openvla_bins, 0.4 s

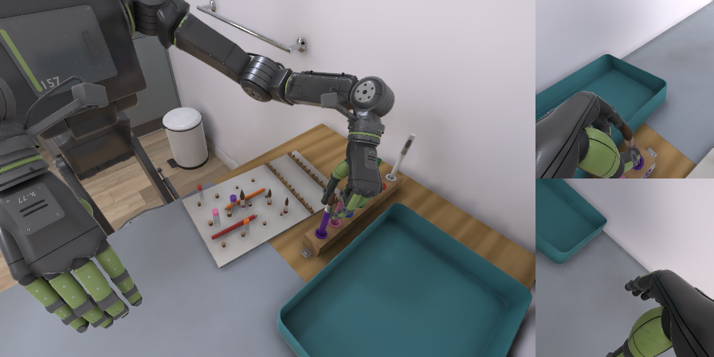R -202 111 337, -2 69 73, 70 53 -48, 96, tips 15 -12 123, 21 106 124, 4 106 125, -13 107 122, -28 104 102. L 127 56 536, -43 70 56, -26 -70 67, 11, tips 17 -29 124, 15 -66 125, 6 -44 65, -10 -42 57, -22 -41 52. Base. Camera 570, 2 -69 -73

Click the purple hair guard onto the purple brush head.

128 128 128 128 128 128 255 128 128 128 128 128 128 128 128 128 128 128 128 128 128 128 130 101 104 128 127 127 41 127 127 129 128 130 129 128 128 131 128 128 130 128 129 131 128 128 128
